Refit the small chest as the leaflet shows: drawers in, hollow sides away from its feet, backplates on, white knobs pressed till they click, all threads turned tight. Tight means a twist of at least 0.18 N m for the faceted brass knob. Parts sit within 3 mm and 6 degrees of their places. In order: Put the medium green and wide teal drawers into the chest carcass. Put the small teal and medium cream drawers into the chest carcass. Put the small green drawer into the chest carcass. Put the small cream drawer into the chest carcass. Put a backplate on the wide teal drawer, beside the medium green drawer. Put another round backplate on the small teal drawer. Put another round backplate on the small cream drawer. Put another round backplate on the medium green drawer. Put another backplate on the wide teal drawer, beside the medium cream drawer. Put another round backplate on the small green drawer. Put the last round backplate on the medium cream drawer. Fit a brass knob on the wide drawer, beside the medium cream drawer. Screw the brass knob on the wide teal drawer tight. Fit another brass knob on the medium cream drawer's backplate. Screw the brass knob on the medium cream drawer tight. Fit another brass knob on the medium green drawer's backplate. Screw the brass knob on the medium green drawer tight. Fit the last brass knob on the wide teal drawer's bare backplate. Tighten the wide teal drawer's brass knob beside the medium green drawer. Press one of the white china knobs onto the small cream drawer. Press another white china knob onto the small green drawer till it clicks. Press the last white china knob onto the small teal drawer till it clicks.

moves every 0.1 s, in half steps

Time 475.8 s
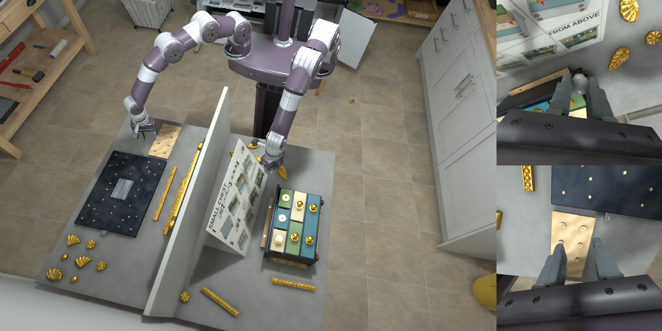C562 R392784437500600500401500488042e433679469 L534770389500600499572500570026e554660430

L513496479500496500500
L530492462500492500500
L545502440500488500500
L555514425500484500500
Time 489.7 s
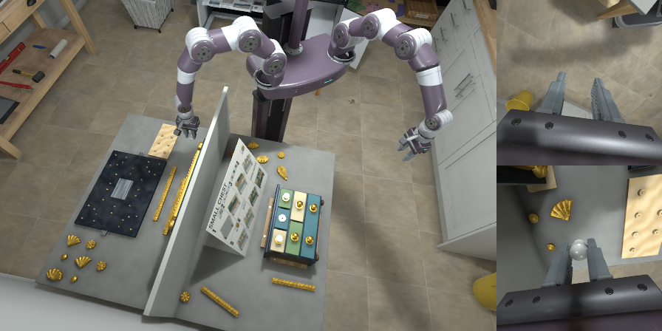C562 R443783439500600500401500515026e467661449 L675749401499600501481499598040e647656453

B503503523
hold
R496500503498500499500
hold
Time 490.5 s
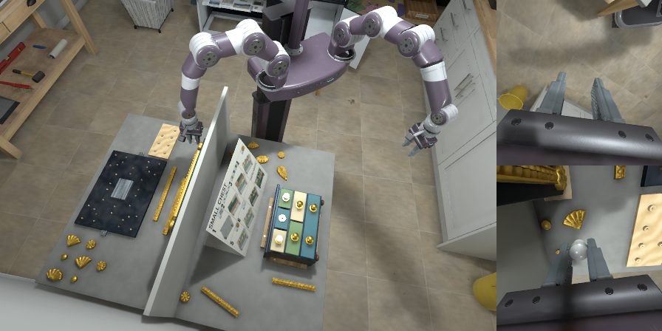C562 R446784434500600500401500511026e470661445 L680749406499600501478499597040e649656456

hold
hold
hold
R499464497
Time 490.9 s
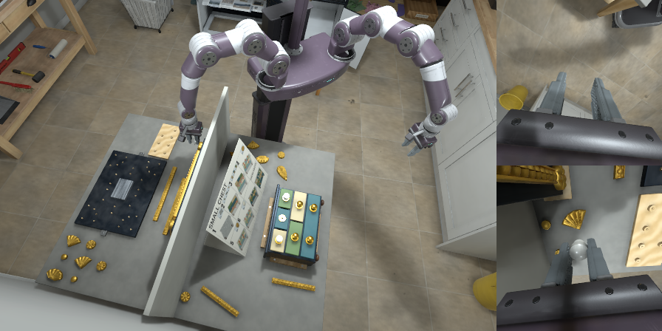C562 R446784434500600500401500511026e470661445 L679749406499600501478499597040e649656456

R498428490
R497402480500498500500
R498394474500496500500
R502390470501494498500
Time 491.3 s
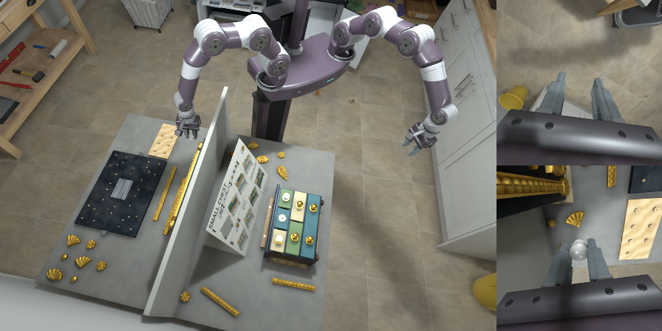C562 R445766430499600499400499509026e477648445 L679749406499600501478499597040e649656456

R505392464499492497500
R513394459499490497500
R519396456501486498500
R530398452500484500500
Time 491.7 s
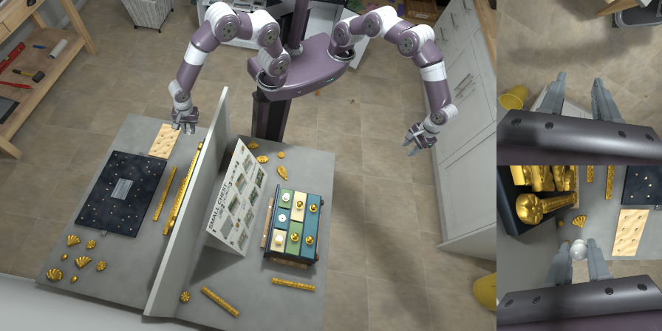C562 R447745421500600500400500502026e487635445 L679749406499600501478499597040e649656456

R539404448500480500500
R550416443499476497500
R561428440499472497500
R572442436499470497500
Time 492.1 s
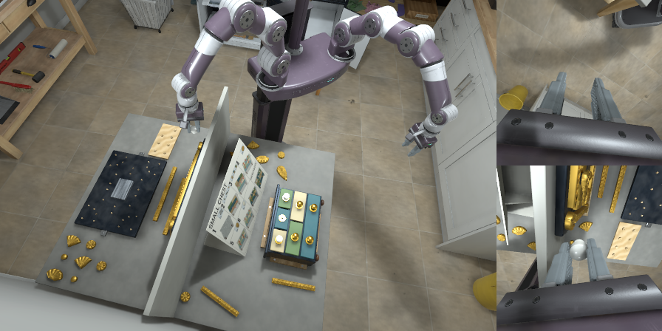C562 R457727409500600500401500485026e499626444 L679749406499600501478499597040e649656456

R581454436499466497500
R588468436499464497500
R593478436498464499500
R594490437498464499500
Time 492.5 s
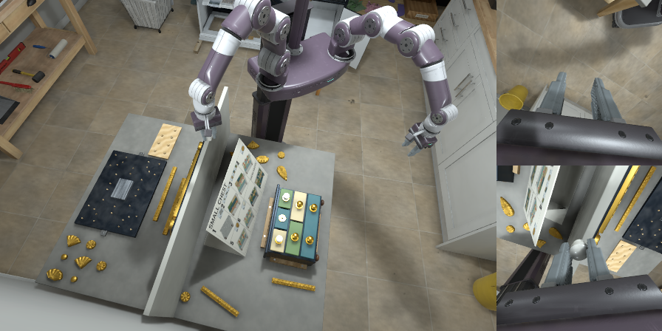C562 R474720396500600500408500462026e509623441 L679749406499600501478499597040e649655456

R596498438499464497500
R595508439499464497500
R595514439499464497500
R594522441499466497500
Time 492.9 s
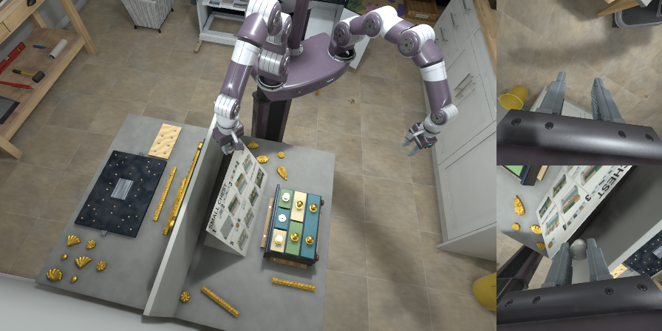C562 R493722383500600500421500439026e516624434 L679749406499600501478499597040e649655456

R596528442498468499500
R593534443498468499500
R591540444499470497500
R588548445499472497500
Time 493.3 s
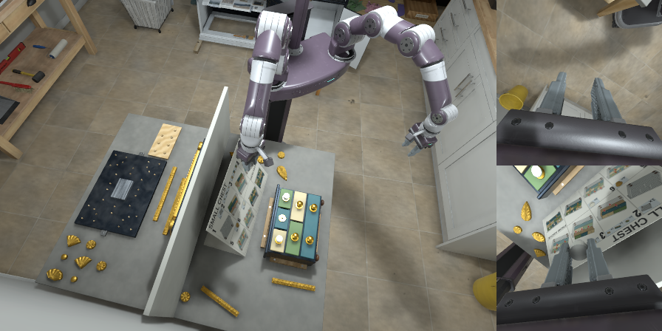C562 R512729370500600501436501423026e523629424 L679749406499600501478499597040e649655456

R584554447498474499500
R581560450498476499500
R576566450498478499500
R571574451498482499500
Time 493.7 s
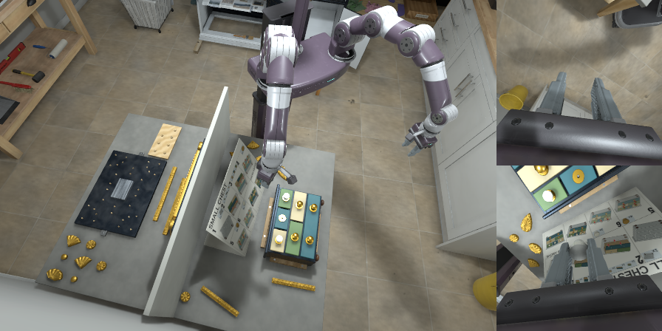C562 R529742359500600501451501413026e530640412 L679749406499600501478499597040e649655456

R565578453498484499500
R562584456496486498500
R556590457496488498500
R549594463498492499500
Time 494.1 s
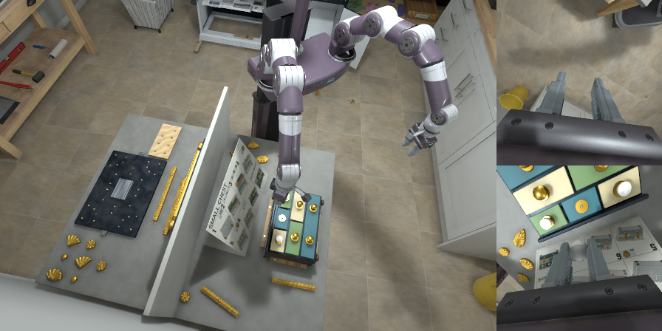C562 R541759349500600501460501409026e537656401 L679749406499600501478499597040e649655456

R542594468498494499500
R531584476
R520568483
R510538494
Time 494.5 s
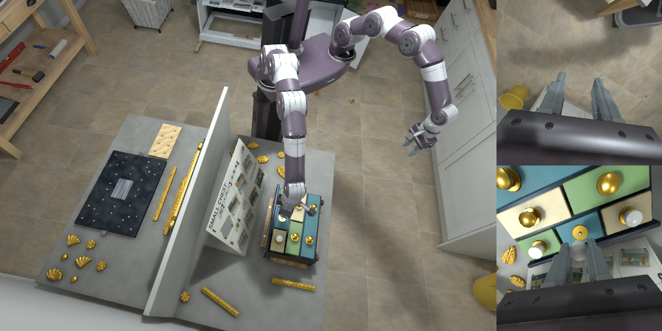C562 R548777343500600501462501408026e541673395 L680749405499600501478499597040e649655456

R504512500
hold
hold
R495520504
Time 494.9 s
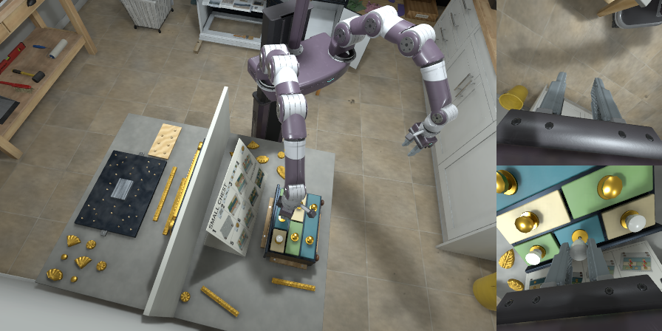C562 R548779343501600500462501408026e541674395 L679749406499600501478499597040e649655456

R490540506
R493538505
R498522504
R501512503
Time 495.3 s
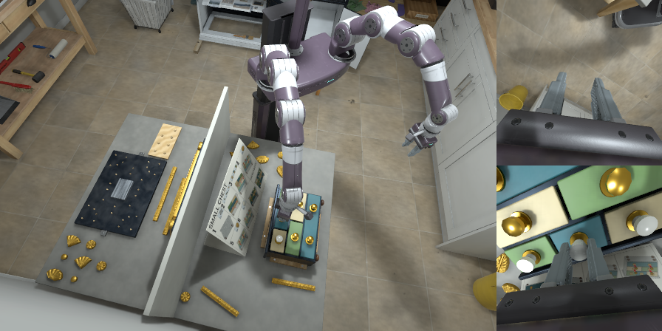C562 R547786344501600501462501407026e541680394 L679749405499600501478499597040e649655456

R501508503
R500510504
R498514504
R501518503
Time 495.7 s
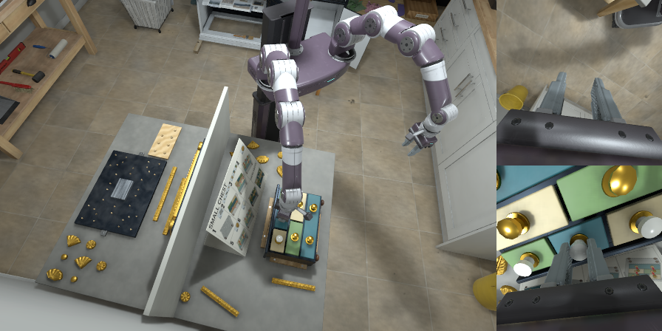C562 R547788344501600501462501407026e541683394 L679749406499600501478499597040e649655456

R500514500
R499516502
R499520502
hold
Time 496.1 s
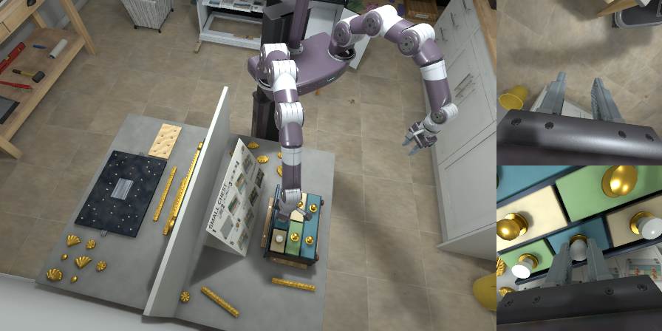C562 R547789344501600500462500408026e541684393 L680748406499600500478499597040e649655456

hold
hold
hold
R501510503
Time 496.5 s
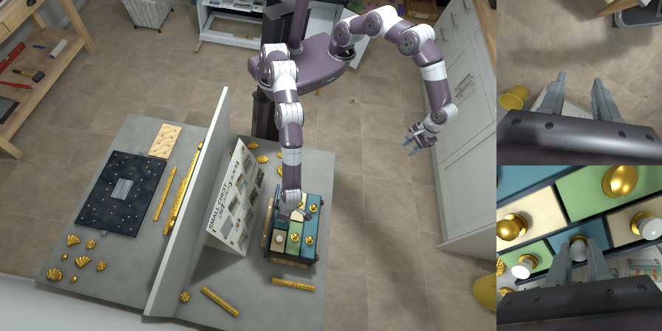C562 R547789344501600500462500408026e541684393 L680749406499600500478499597040e649656456

R501502503
R501494503
R501488503
hold
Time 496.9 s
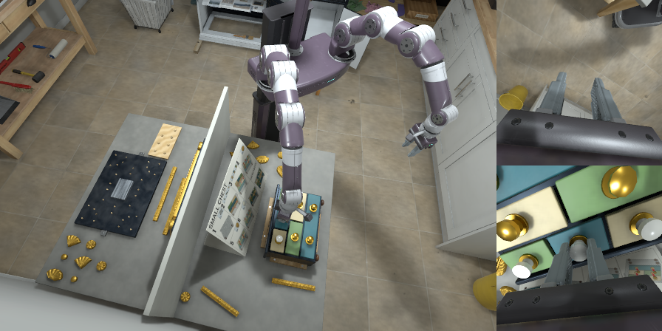C562 R547788343500600501462501407026e541683394 L680749405499600501478499597040e649655456

R498490504
hold
hold
hold
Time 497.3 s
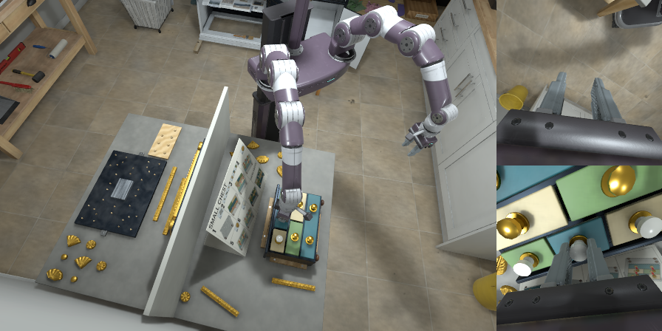C562 R547788344501600500462501407026e541682394 L679749406499600501478499597040e649655456

R501504503
R501508503
R501506503
hold
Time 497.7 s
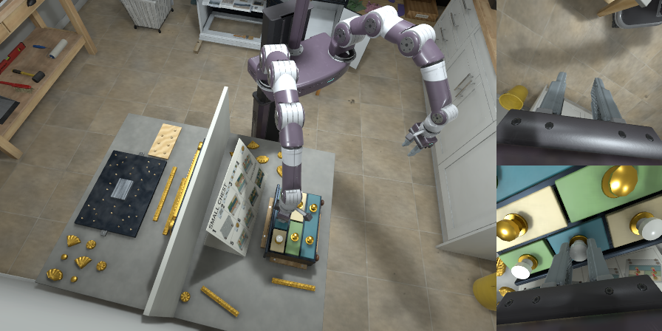C562 R547789344501600500462500408026e541683394 L679749406499600501478499597040e649655456

hold
hold
R500500504501500498514
hold
hold
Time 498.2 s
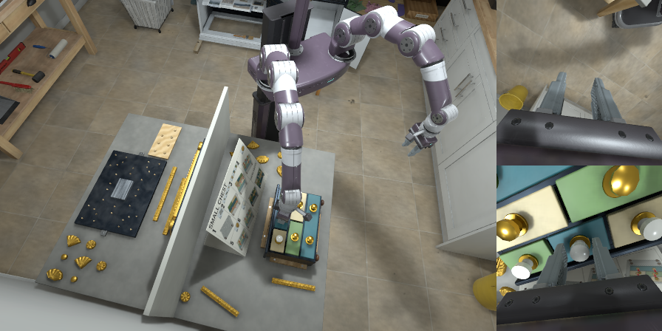C562 R547789344501600501462501408040e540683393 L679749406499600501478499597040e649655456

hold
R499486502
R498468504
R496452507
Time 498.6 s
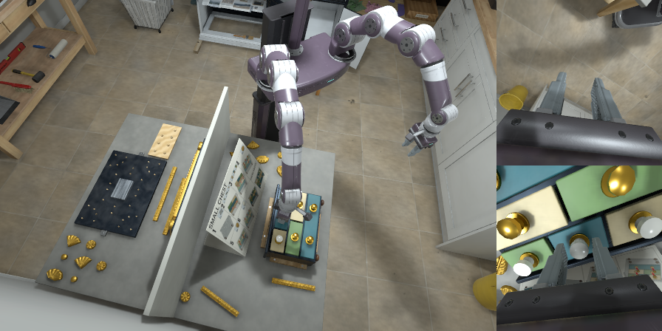C562 R547788344501600501462501408040e540681394 L679749406499600501478499597040e649655456

R493438512
R488430523502502501500
R482424538502504501500
R479420552
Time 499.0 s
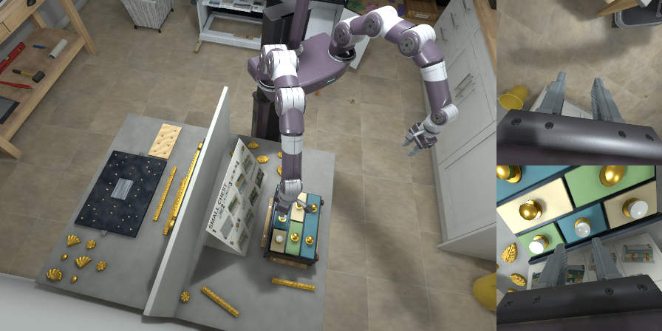C562 R544773348501600501461501408040e539667397 L679749406499600501478499597040e649655456

R478420559502504501500
R478426559502504501500
R480438555502504501500
R485458542
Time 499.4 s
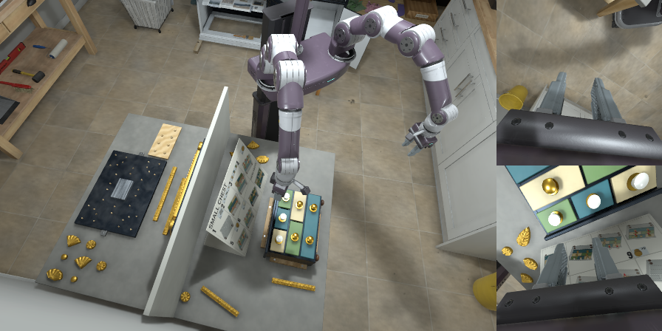C562 R540758359501600500458500409040e536649406 L679749406499600501478499597040e649655456

R493480521502502501500
hold
hold
hold
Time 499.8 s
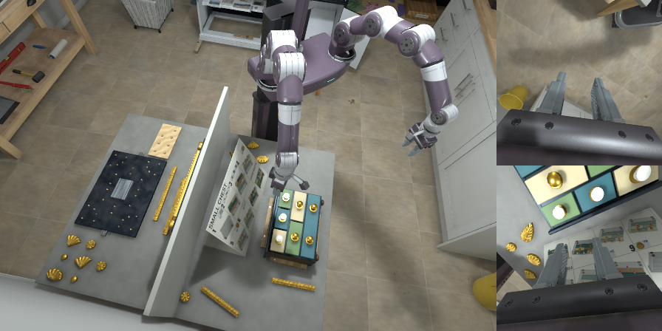C562 R539756361501600501458501409040e536647408 L680749405499600501478499597040e649655456

hold
hold
hold
hold
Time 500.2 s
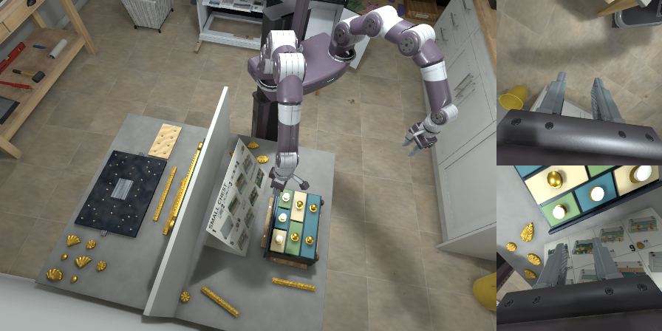C562 R539756361501600501458501409040e536647408 L679749406499600501478499597040e649655456

hold
hold
hold
hold
